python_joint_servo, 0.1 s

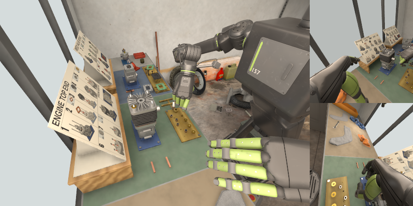R joints 49 48 -50 135 62 -80 23, 357 -95 192, -2 -1 -100, 62 78 -2, 15, tips 17 26 107, 17 69 108, 6 43 74, -10 40 66, -22 39 59. L joints 81 87 -64 123 112 -47 15, 411 231 359, 4 -51 -86, -88 38 -27, 96, tips 8 30 114, 22 -117 119, 4 -118 124, -14 -119 117, -38 -123 85. Torso joints 459. Base. Camera 610 320 623, -20 -73 -65, -95 30 -4
right.servo_j([0.853, 0.830, -0.875, 2.362, 1.078, -1.388, 0.394])
right.gripper.move(0.015)
right.move_thumb(0.017, 0.026, 0.107)
right.move_index(0.017, 0.069, 0.108)
right.move_middle(0.006, 0.043, 0.074)
right.move_ring(-0.010, 0.040, 0.066)
right.move_little(-0.022, 0.039, 0.059)
left.servo_j([1.409, 1.513, -1.125, 2.141, 1.952, -0.821, 0.267])
left.gripper.move(0.096)
left.move_thumb(0.008, 0.030, 0.114)
left.move_index(0.022, -0.117, 0.119)
left.move_middle(0.004, -0.118, 0.124)
left.move_ring(-0.014, -0.119, 0.117)
left.move_little(-0.038, -0.123, 0.085)
torso.move(0.459)
base.move(0.000, 0.000, 0.000)

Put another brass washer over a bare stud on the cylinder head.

right.servo_j([0.705, 0.844, -0.949, 2.406, 0.890, -1.299, 0.414])
right.move_index(0.017, 0.068, 0.107)
right.move_middle(0.006, 0.044, 0.074)
left.move_ring(-0.014, -0.120, 0.117)
left.move_little(-0.037, -0.124, 0.085)
